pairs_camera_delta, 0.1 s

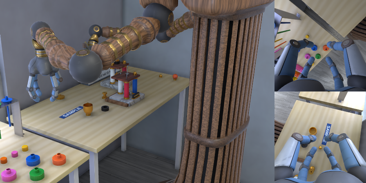R -294 -86 2043, -17 95 -26, -54 13 83, 45, tips 0 -32 178, 32 0 179, 0 32 179, -33 1 179. L -401 15 1575, -2 93 37, 63 -27 72, 69, tips 0 45 179, 44 0 179, 0 -44 179, -44 0 179. Base. Camera 874, 2 -93 -37

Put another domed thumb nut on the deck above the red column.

R: position x=+0 y=+32 z=+13 rotation rx=+0.1 ry=-0.1 rz=+0.5 grip=-1 thumb thumb_x=+0 thumb_y=+0 thumb_z=+0 index index_x=+0 index_y=+0 index_z=+0 middle middle_x=+0 middle_y=+0 middle_z=-1 ring ring_x=+1 ring_y=+0 ring_z=+0 | L: position x=+0 y=+0 z=+0 rotation rx=+0.0 ry=+0.0 rz=+0.1 grip=+1 thumb thumb_x=+0 thumb_y=+1 thumb_z=+0 index index_x=+1 index_y=+0 index_z=+0 middle middle_x=+0 middle_y=-1 middle_z=+0 ring ring_x=+0 ring_y=+0 ring_z=+0 | base forward=+0 left=+0 turn_left=+0.0
